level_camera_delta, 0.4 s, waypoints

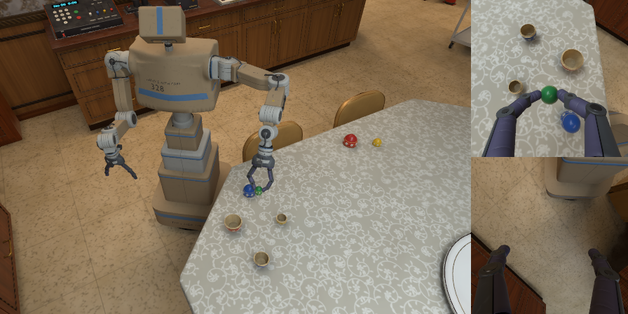R -584 1196 1048, 0 100 0, 99 0 -15, 126, tips 0 -74 146, 0 74 147. L 85 1038 837, -15 87 -48, -96 0 29, 23, tips 0 20 146, 0 -20 146. Base. Camera 1191, -1 71 70, 100 1 0

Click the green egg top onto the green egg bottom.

R501499500i500500500 L501500501500500500485t500490497i500514495 B551487497
